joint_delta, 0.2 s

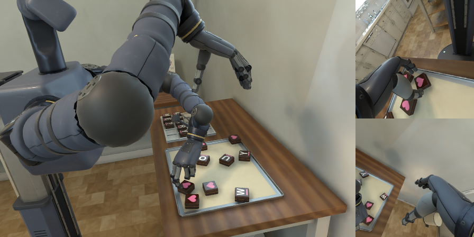R joints 116 42 -76 111 -96 99 -113, 489 -141 408, 0 0 -100, 100 0 0, 96, tips 15 -12 123, 21 106 124, 4 106 125, -13 107 122, -28 104 102. L joints 75 24 -92 99 108 -65 -64, 383 -19 55, 0 0 -100, 65 76 0, 53, tips 15 -13 124, 23 -80 125, 7 -81 126, -9 -40 66, -21 -39 60. Torso joints 719. Camera 374 -742 601, 1 91 -41, 99 -5 -10

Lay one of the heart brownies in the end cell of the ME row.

L488497495491491506491496t500497500i500503500m499503499r500500500l500500500
